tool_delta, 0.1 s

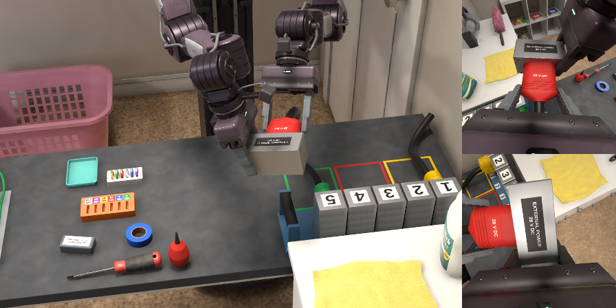R 10 930 1060, 34 93 -11, -26 -2 -97, 55. L 75 912 1137, -13 65 -75, -94 16 31, 70. Camera 1191, -3 65 76, 100 4 0

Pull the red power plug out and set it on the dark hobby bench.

R495496496498500512490 L501507497505499497490
